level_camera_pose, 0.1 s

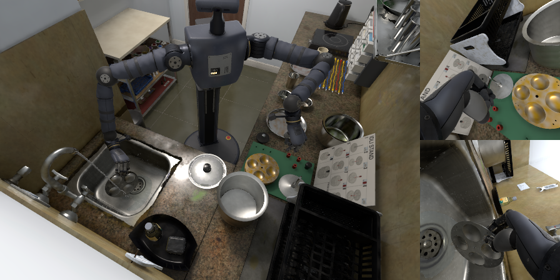R -456 1031 518, -7 77 -64, 80 -34 -50, 0, tips 17 42 123, 21 54 126, 2 51 124, -13 48 121, -28 51 109. L 379 824 545, 0 100 0, -35 0 94, 0, tips 21 -44 80, 18 -48 125, 6 -44 75, -10 -40 66, -22 -39 60. Base. Camera 1028, 1 81 59, 100 -1 0
R386758380493577436580466450000t500500500i500500500m500500500r500500500l500500500 L595706386500600500465500594000t500500500i500500500m500500500r500500500l500500500 B500500500

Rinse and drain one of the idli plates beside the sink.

Rt504538476i498474487m502491495r501496498 Li500499500m500499499
